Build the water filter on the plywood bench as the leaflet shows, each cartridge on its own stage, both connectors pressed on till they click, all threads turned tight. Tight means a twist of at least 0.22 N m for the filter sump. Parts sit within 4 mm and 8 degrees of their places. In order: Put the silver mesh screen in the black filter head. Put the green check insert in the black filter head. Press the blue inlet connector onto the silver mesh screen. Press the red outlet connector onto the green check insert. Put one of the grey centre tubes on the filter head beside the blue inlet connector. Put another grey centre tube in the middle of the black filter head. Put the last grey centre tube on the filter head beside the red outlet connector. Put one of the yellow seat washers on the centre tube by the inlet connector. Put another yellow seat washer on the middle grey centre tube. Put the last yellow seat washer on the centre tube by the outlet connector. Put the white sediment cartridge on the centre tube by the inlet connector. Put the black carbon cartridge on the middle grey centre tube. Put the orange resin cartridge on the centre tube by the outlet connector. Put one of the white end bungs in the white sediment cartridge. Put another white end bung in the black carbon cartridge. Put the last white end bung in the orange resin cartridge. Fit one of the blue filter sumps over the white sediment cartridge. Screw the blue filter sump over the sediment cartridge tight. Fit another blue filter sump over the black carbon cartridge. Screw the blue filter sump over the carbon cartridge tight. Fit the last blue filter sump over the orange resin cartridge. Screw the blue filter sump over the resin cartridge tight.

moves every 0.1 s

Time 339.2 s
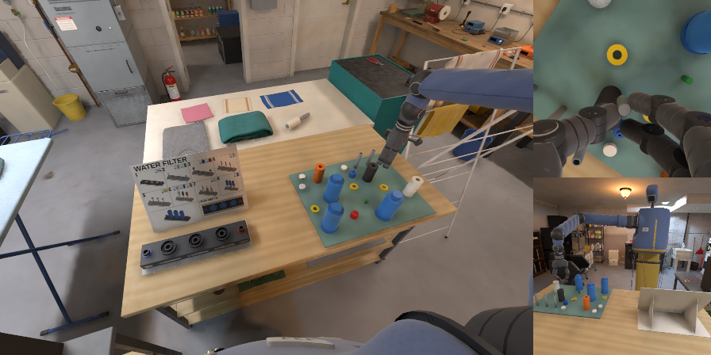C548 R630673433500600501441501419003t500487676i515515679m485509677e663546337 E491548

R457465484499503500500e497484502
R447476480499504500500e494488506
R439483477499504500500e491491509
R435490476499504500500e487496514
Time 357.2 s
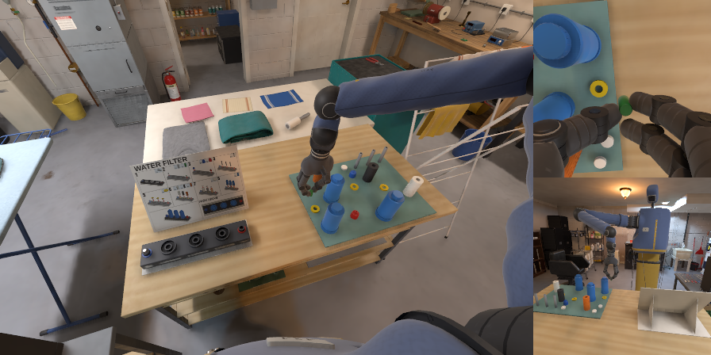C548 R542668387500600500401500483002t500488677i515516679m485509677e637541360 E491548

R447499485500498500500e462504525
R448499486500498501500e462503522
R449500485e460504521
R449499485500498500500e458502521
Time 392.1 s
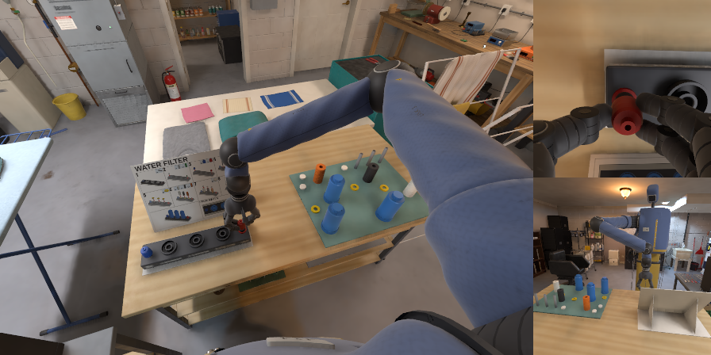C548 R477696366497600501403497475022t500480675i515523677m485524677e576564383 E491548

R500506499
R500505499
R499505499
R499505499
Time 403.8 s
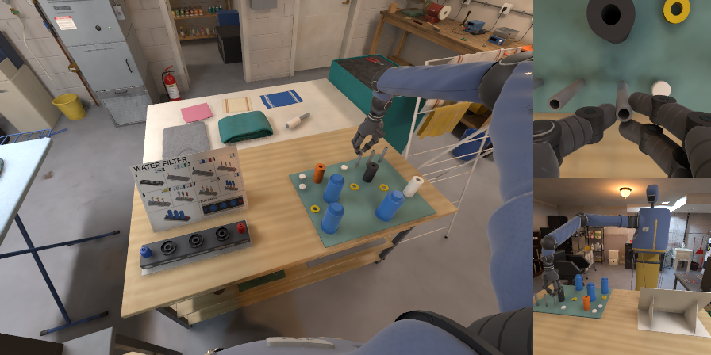C548 R619685465500600500403500475005t500484676i515516678m485508677e631552364 E491548

R496471497
R489463493e501480499
R479459487
R467462481
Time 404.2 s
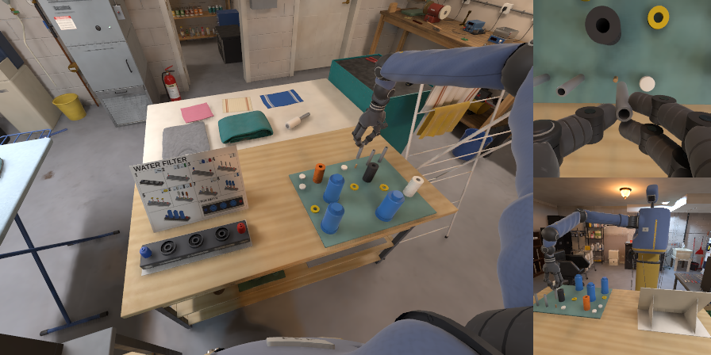C548 R614670462500600501403500475005t500484676i515516678m485508677e635542361 E491548

R458470475
R450479472
R448486472e499494500
R446493471e495496503
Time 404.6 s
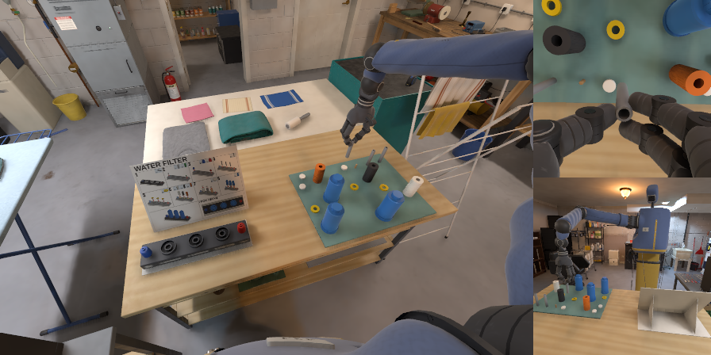C548 R594661452501600501403501475005t500484676i515516678m485508677e639536358 E491548

R446497471e493500505
R446499470e490501507
R446498470e489503508
R447499470e487502509
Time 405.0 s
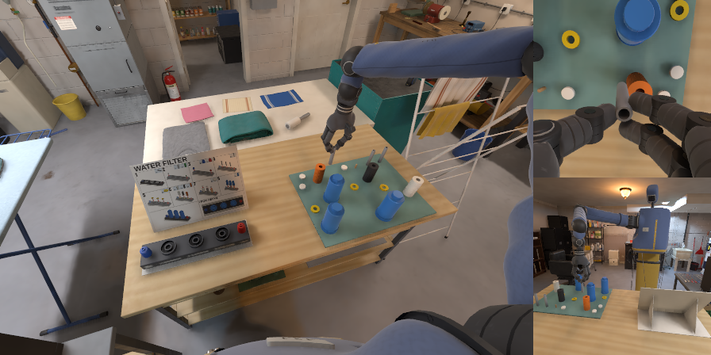C548 R571660439501600501403501475005t500484676i515516678m485508677e636535360 E491548

R447499470
R447499470
R446499470
R446499470e477503514
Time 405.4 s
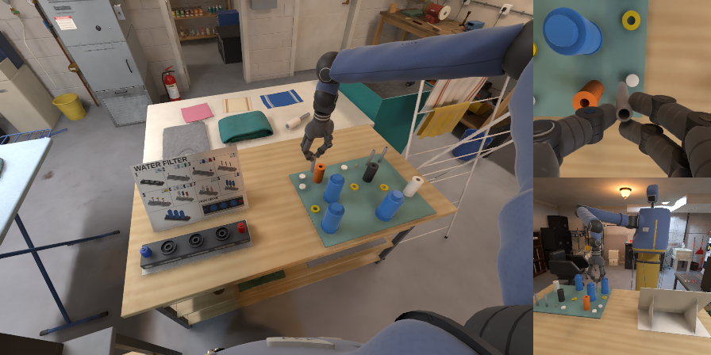C548 R548660426501600500403501475005t500484676i515516678m485508677e628536365 E491548

R447499471e476502514
R447499471e472502515
R446499470e471503515
R446499470e469504515
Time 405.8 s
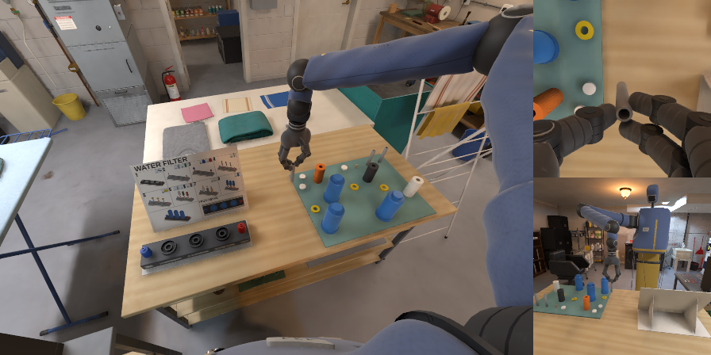C548 R525661413501600500403501475005t500484676i515516678m485508677e616536371 E491548

R447499470e466506515
R447499470e466504514
R447499470e458488513
R447499471e453486513
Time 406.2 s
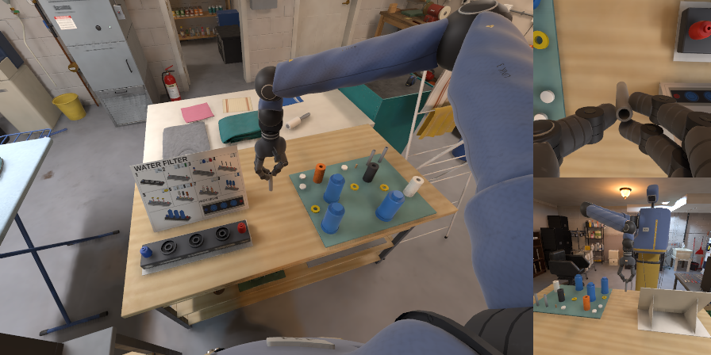C548 R502661400500600500403500475005t500484676i515516678m485508677e598533378 E491548

R446498470e455498512
R447499470e458504510
R448500470e456507509
R448499471e454505507
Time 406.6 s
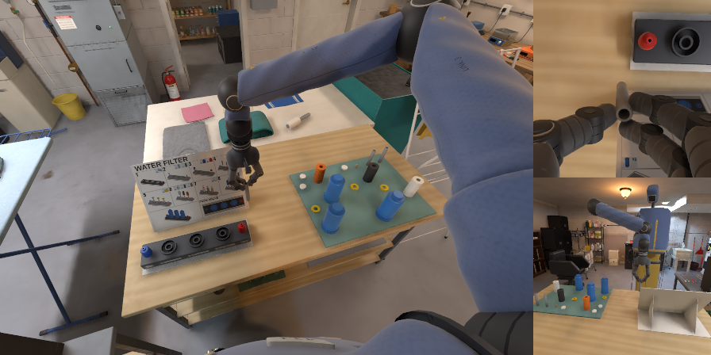C548 R479661387501600500403501475005t500484676i515516678m485508677e578533383 E491548

R447499470
R446500470
R446499471500500501500e452507502
R447499470e447496498
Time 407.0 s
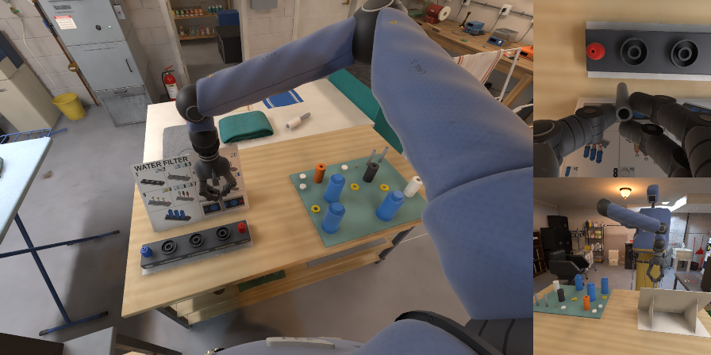C548 R456661375500600500403500475005t500484676i515516678m485508677e555535384 E491548

R447499469e442486494
R447499470e443492492
R447499469e448504492
R447500470e448509490
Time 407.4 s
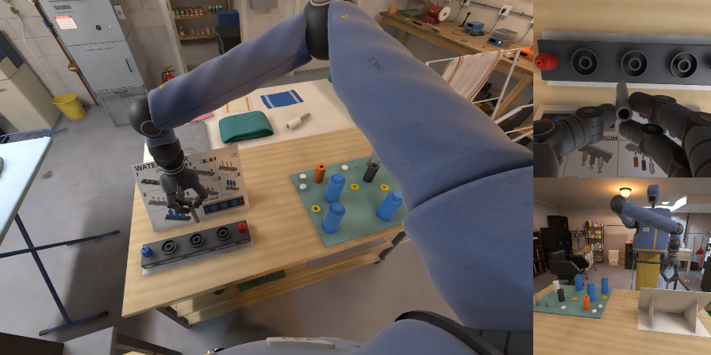C548 R433661362501600500403500475005t500484676i515516678m485508677e530532381 E491548

R448502471e449509488
R451509473e451515487
R458516476e459517488
R471521482
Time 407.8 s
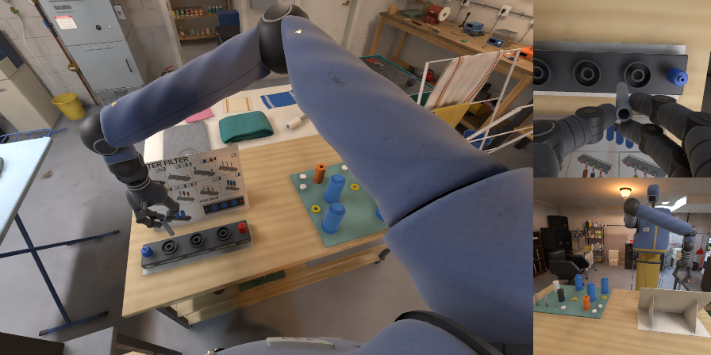C548 R412665350501600500403500475005t500484676i515516678m485508677e508537375 E491548

R483523489
R493517496
R499510498
R501504499
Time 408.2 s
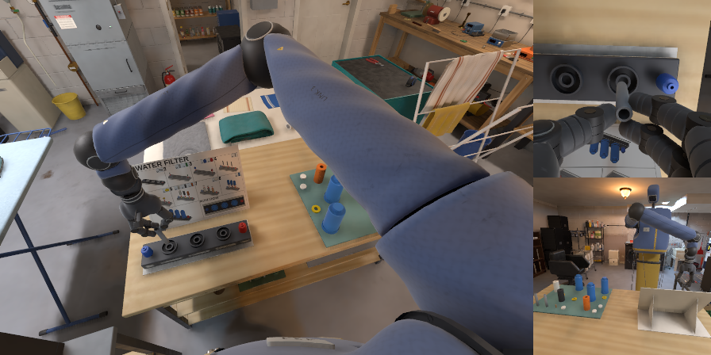C548 R408673348500600500403500475005t500484676i515516678m485508677e503543373 E491548

hold
hold
hold
hold
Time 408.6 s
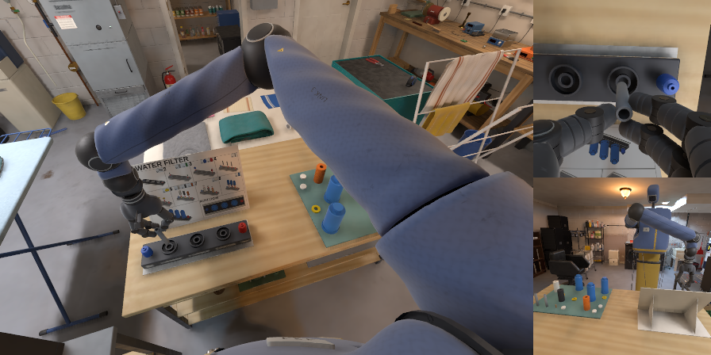C548 R408674348500600500403500475005t500484676i515516678m485508677e503544373 E491548

hold
R501499500
hold
R501499499
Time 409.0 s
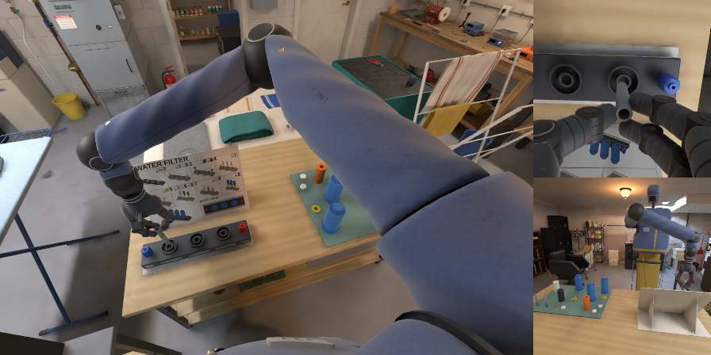C548 R408674348500600500403500475005t500484676i515516678m485508677e503544373 E491548

hold
hold
R499505498500500501500
R499511498
R499512499499500501500
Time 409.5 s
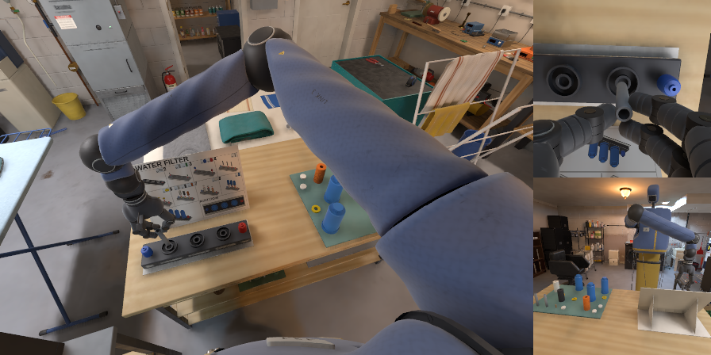C548 R408676348499600500403499475005t500484676i515516678m485508677e504546374 E491548

R499511499
R500509499500500501500
R500506498
R500504498
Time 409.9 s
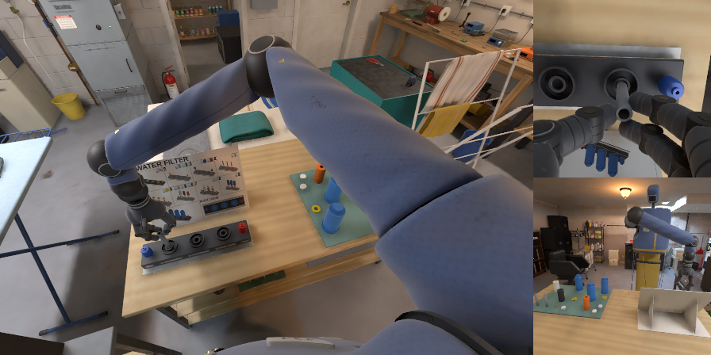C548 R408681348498600499403498475005t500484676i515516678m485508677e504549374 E491548

R500505499
R500505499
R500505499
hold
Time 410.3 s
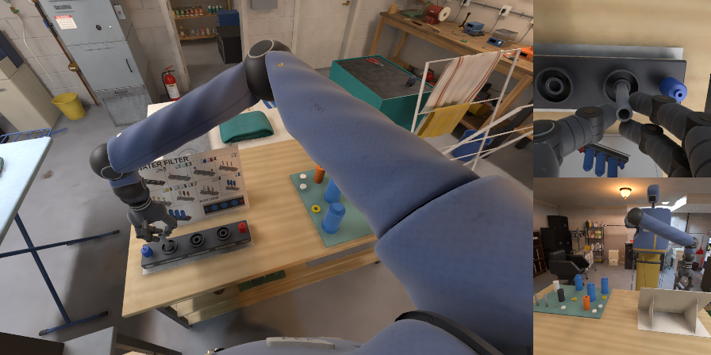C548 R408683348498600499403498475005t500484676i515516678m485508677e504551374 E491548

hold
hold
Rt500501500i500498499
Rt500501500i500499500
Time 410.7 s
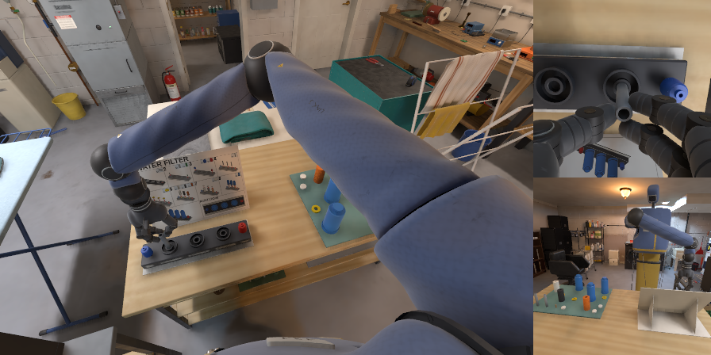C548 R408684348498600499403498475005t500484676i515516678m485508677e504551374 E491548

Rt500498500i500502500m500502500
Rt500497500i500503500m500503500
Rt500496500i500504500m500505500
Rt500493500i500507500m500513501
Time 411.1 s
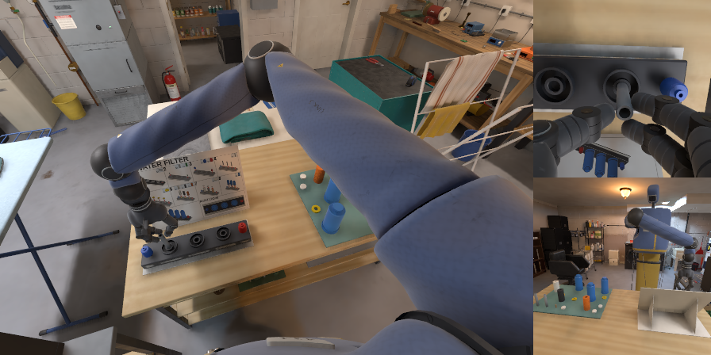C548 R408684348498600499403498475013t500480676i515519678m485511677e504551374 E491548

Ri500505500m500512501
Rm500510501
hold
hold
hold
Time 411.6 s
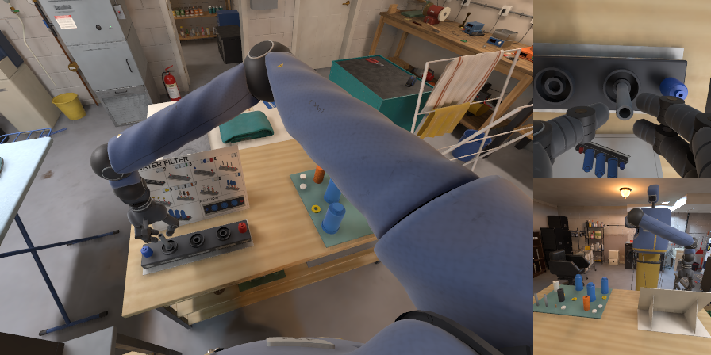C548 R408684348498600499403498475026t500475676i515523678m485523678e504551374 E491548

hold
R500492499t500498500i500502500m500502500e501494501
R501484499e501488502
R505475501t500498500i500502500m500502500e508483503
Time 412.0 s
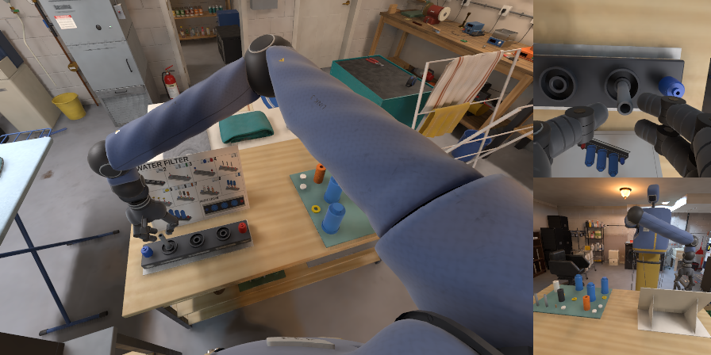C548 R408680347498600499403498475029t500474676i515525678m485525678e504549374 E491548

R511469505
R522469511
R533473517
R543482522e543485512
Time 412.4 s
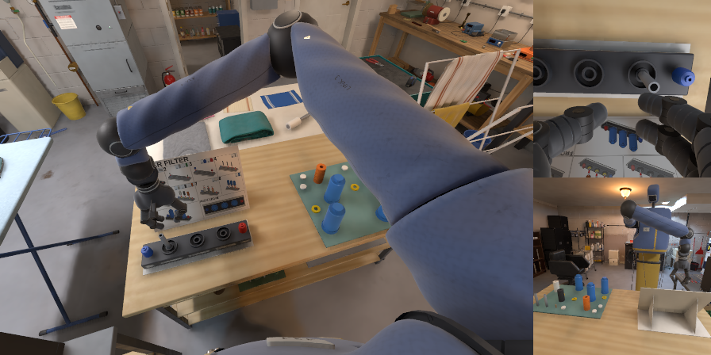C548 R420667354497600499403497475030t500473676i515525678m485525678e516540378 E491548

R550490525e549488512
R552495526e552493511
R552498526e552496509
R551499526500500499500e549495506
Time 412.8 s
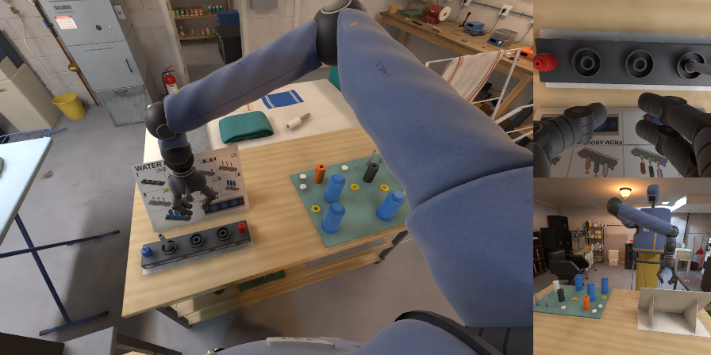C548 R442666366497600499403497475030t500473676i515525678m485525678e538535383 E491548

R551500527e549495504
R552500527e550496502
R551499526
R551500526
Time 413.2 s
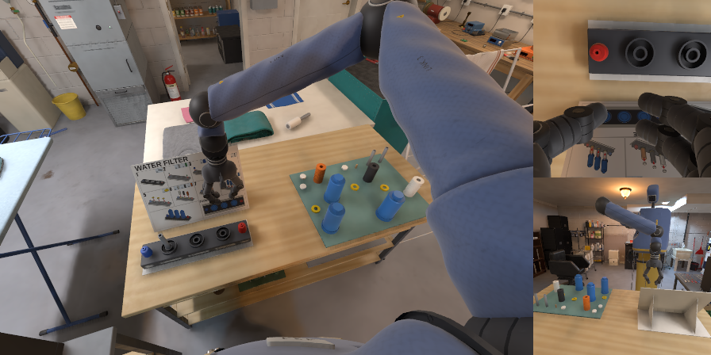C548 R462666377498600499403497475030t500473676i515525678m485525678e561532384 E491548

R552500527e548496496
R551500526
R552499526
R552499526
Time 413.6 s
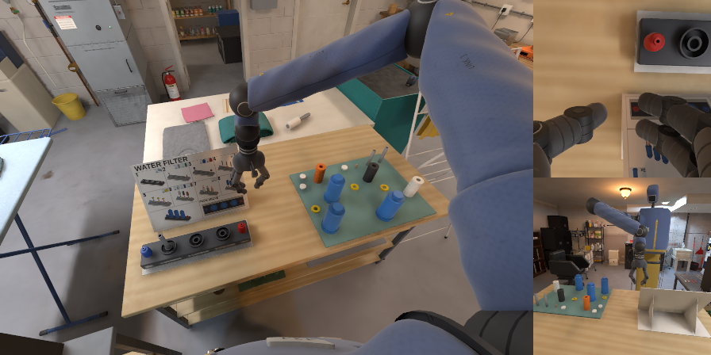C548 R489666391498600499403497475030t500473676i515525678m485525678e583531381 E491548

R552499527e541497490
R551499527e537495489
R550499526501500499500
R551499526
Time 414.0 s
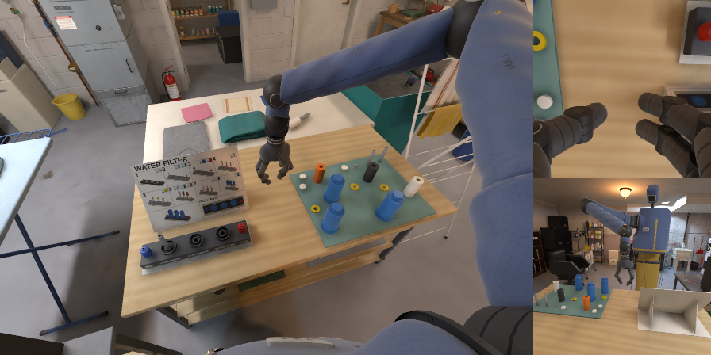C548 R511666403498600499403498475030t500473676i515525678m485525678e602529376 E491548

R553499526e534501487
R551500526e531500487
R551499527e529501487
R552499526e527501487
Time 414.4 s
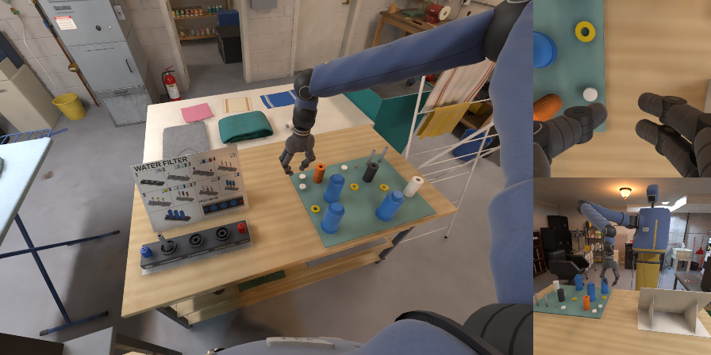C548 R534667416498600499403498475030t500473676i515525678m485525678e617529370 E491548

R552498526e523500488
R551499526e521503489
R550499526e526517488
R552499526e524520489
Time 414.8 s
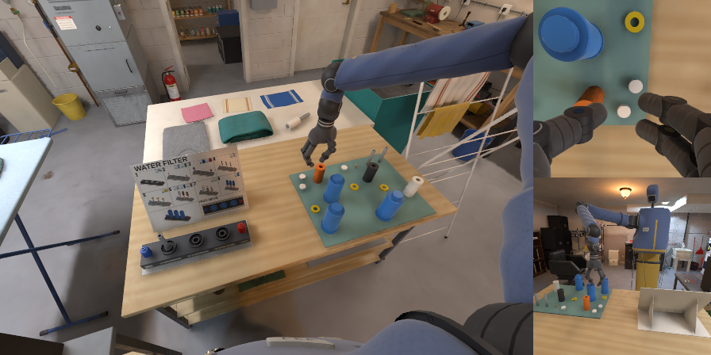C548 R557667428498600499403498475030t500473676i515525678m485525678e629531364 E491548

R553500526501501498500e517511491
R552499526e510504494
R551499526500500499500
R550498527e510513495
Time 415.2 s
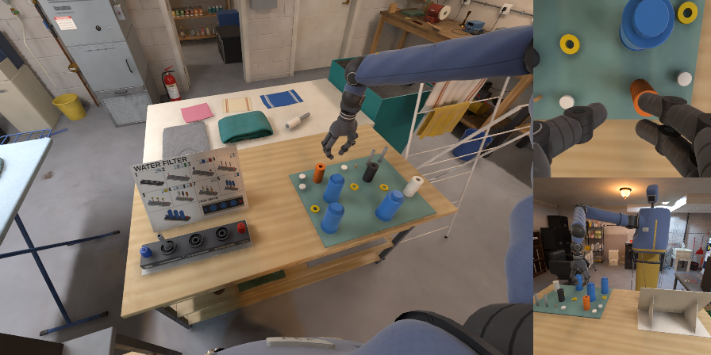C548 R581667441499600499403498475030t500473676i515525678m485525678e636533360 E491548

R551498526e508518497
R551499525501500499500e504513499
R553499526e500508501
R550499526e494507505
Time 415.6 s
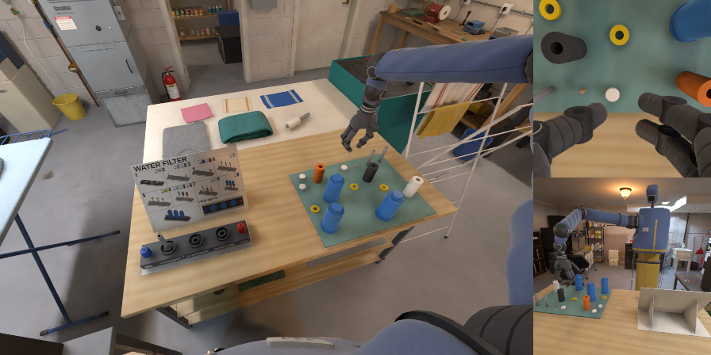C548 R601668452499600499403498475030t500473676i515525678m485525678e639538358 E491548

R550499526e490509508
R550499526e488517510
R550501526e484524513
R546509524
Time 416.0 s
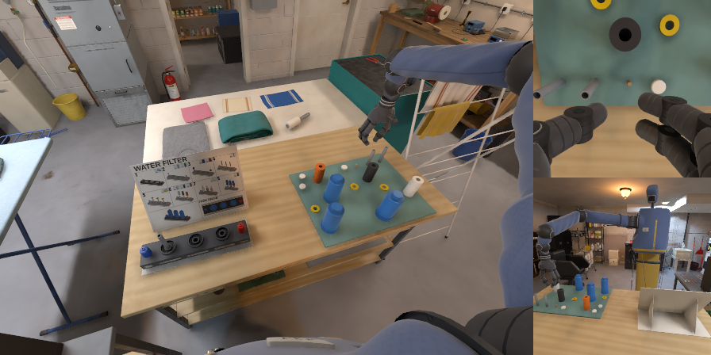C548 R627669466498600499403498475030t500473676i515525678m485525678e635543361 E491548

R540516520
R527521513
R514522507
R504517502
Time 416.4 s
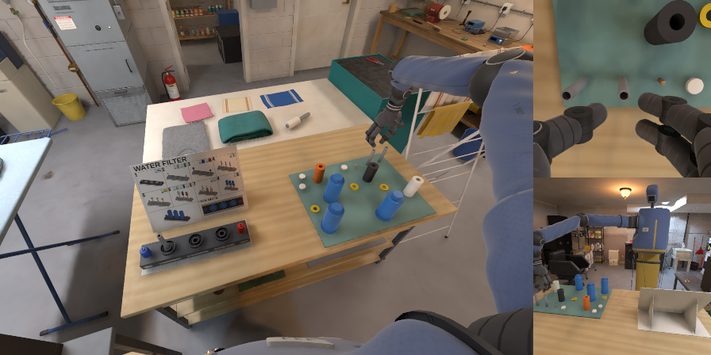C548 R638679471499600499403499475030t500473676i515525678m485525678e626553366 E491548

R500509499e489522505
R499503497e491517504
R499500497
hold
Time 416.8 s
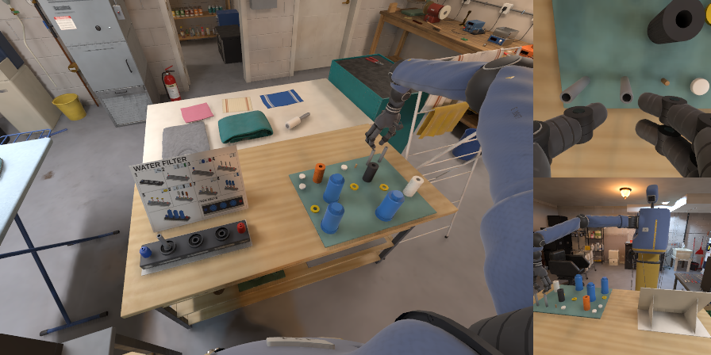C548 R638680471499600500403499475030t500473676i515525678m485525678e626556367 E491548

hold
hold
hold
R498497497
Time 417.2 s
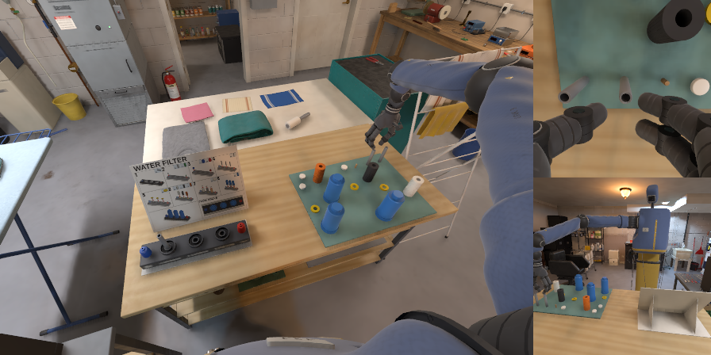C548 R638680471500600500403499475030t500473676i515525678m485525678e626556367 E491548

R498497496
hold
hold
hold
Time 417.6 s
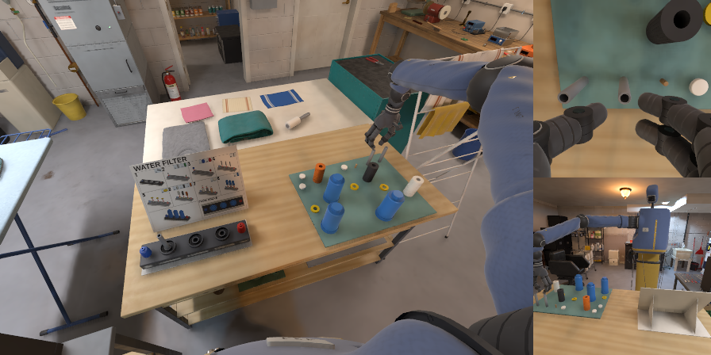C548 R637680471500600500403499475030t500473676i515525678m485525678e626556366 E491548

R498506498
R498513497
R498519497
R499519498
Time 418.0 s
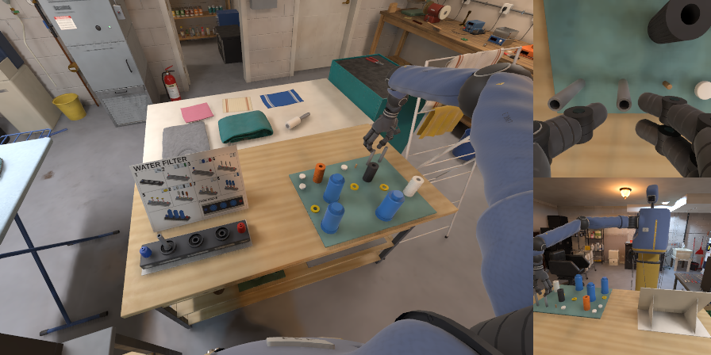C548 R637687471499600499403499475030t500473676i515525678m485525678e625560367 E491548

R498515498
R498508498
R499502497
hold
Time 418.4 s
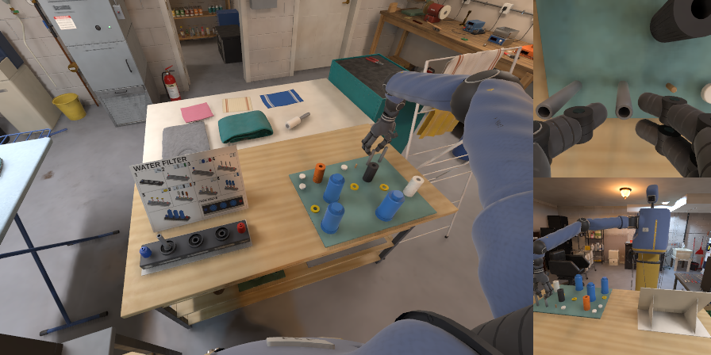C548 R637691471500600500403499475030t500473676i515525678m485525678e623563368 E491548

hold
Rt500504500i500495500m500495500
hold
Rt500504500i500495500m500495500
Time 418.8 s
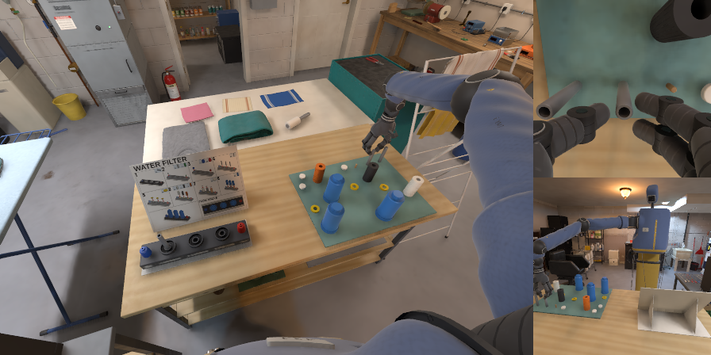C548 R637691471500600500403499475023t500476676i515522678m485522678e623563368 E491548

Rt500504500i500495500m500495500
Rt500504500i500495500m500495500
Rt500504500i500495500m500495500
Rt500504500i500495500m500495500
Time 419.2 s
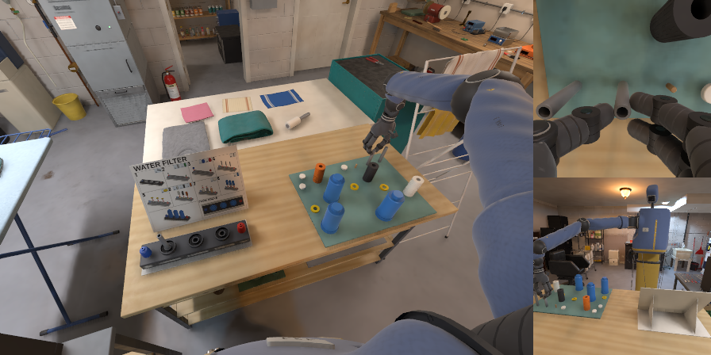C548 R637691471500600500403499475013t500481676i515516678m485516678e623563368 E491548

Rt500504500i500495500m500495500
Rt500504500i500495500m500495500
Rt500499500i500500499m500495500
Ri500500499m500495500
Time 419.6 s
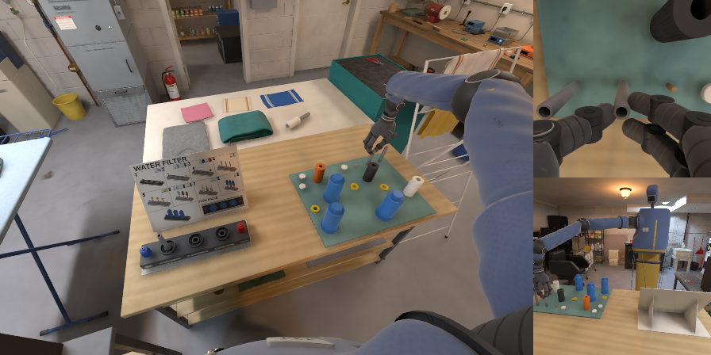C548 R637691471500600500403499475008t500483677i515515679m485511678e623563368 E491548

Rt500503499i500496499m500499499
Rt500506498i500495499m500499499
hold
hold
